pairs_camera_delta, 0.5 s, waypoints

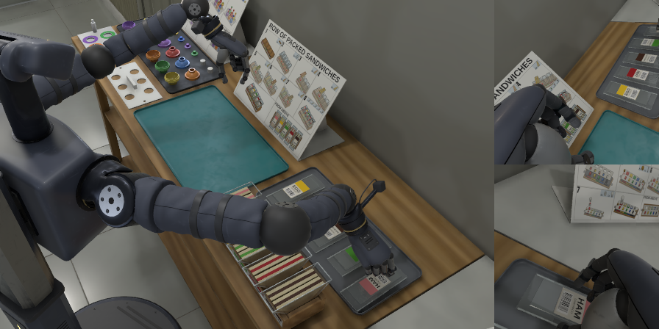R 331 249 1231, 24 59 77, 53 58 -62, 31, tips 15 15 124, 15 78 125, 6 44 74, -10 40 66, -21 39 60. L -38 -242 1399, -2 86 52, -100 -5 4, 19, tips 15 -23 124, 15 -71 125, 7 -43 74, -10 -40 66, -21 -39 60. Base. Camera 1111, 0 -71 -71

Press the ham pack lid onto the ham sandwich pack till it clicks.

R: position x=-9 y=+26 z=-7 rotation rx=+0.0 ry=-0.1 rz=-0.1 grip=+1 thumb thumb_x=+0 thumb_y=+0 thumb_z=+0 index index_x=+0 index_y=+0 index_z=+0 middle middle_x=+0 middle_y=+0 middle_z=+0 ring ring_x=+0 ring_y=-1 ring_z=+0 little little_x=-1 little_y=+0 little_z=+0 | L: position x=+0 y=+0 z=+0 rotation rx=+0.7 ry=-0.1 rz=+0.0 grip=+1 thumb thumb_x=+0 thumb_y=+0 thumb_z=+0 index index_x=+0 index_y=+0 index_z=+0 middle middle_x=+0 middle_y=+0 middle_z=+0 ring ring_x=+0 ring_y=+0 ring_z=+0 little little_x=+0 little_y=+0 little_z=+0 | base forward=+0 left=+0 turn_left=+0.0
